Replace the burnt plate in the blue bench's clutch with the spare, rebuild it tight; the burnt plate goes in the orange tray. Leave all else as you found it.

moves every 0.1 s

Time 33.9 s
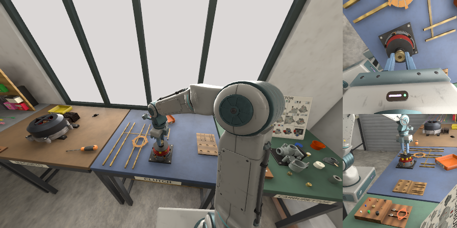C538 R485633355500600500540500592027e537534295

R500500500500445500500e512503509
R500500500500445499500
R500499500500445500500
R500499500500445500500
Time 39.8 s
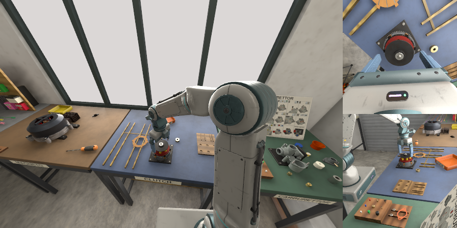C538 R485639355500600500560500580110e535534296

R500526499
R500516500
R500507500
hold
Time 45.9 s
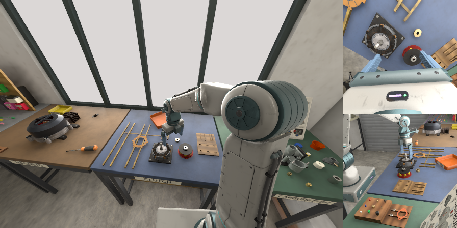C538 R499631360500600500581500559110e538532291

R449506506500520501500
R464518504500514500500
R479528503500508500500
R491527501
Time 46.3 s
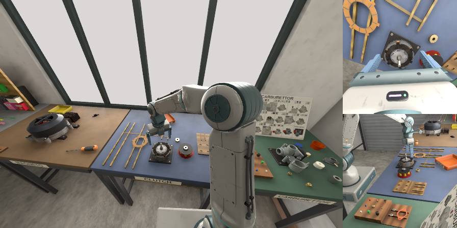C538 R483639362501600500592499540110e531537302

R498519500
R501509500
hold
hold
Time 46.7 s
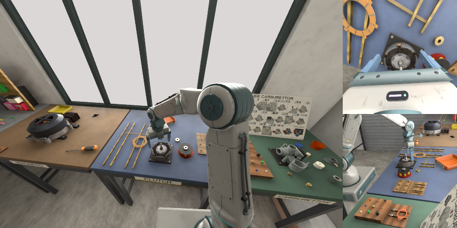C538 R482644362500600500592500539110e531538305

hold
hold
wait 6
R500505499
R500509499
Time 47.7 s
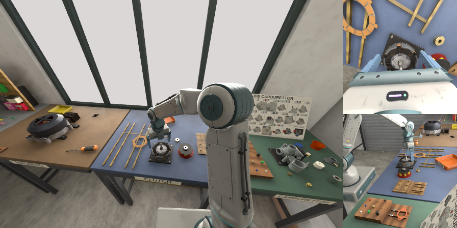C538 R482645362500600500592500540110e531539305

R500509500
R500507500
R500504500
hold
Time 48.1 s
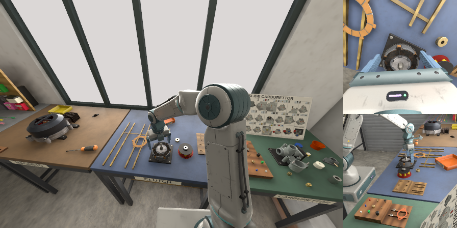C538 R482648362500600500592500540110e530539306

R500500500
hold
R500500500500500500488
hold
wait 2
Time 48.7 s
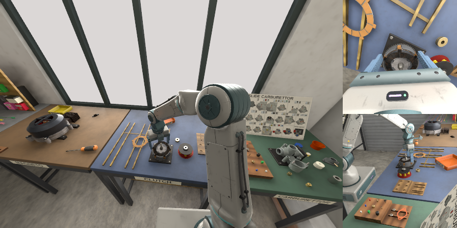C538 R482648362500600500592500540098e530539306

hold
hold
R501496500502500501500
R501491499504500502500
R500487498507500503500
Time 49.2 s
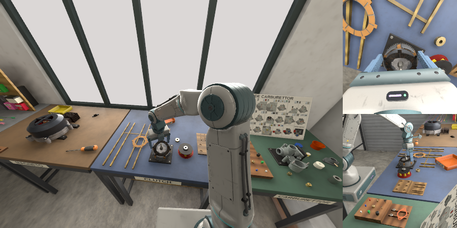C538 R482645362498600504592500540098e531538304

R500486500508500503500
R498490506505500502500
R496496511
R496504510497500499500
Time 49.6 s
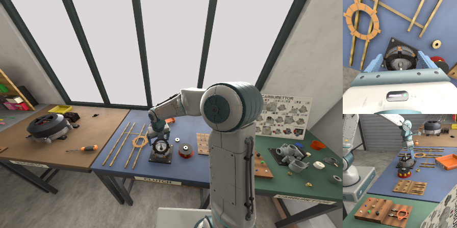C538 R481642364496599510592500539098e531536300

R497509505494500498500
R499510502493500497500
R500508501494500497500
R500505500
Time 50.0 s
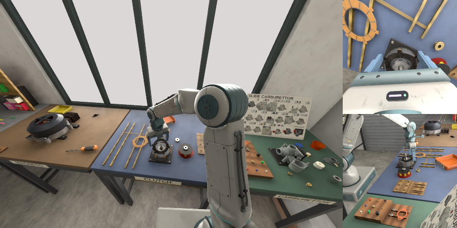C538 R481646365500600501592500539098e530540307

R500502500499500500500
hold
hold
R500499500500500500512
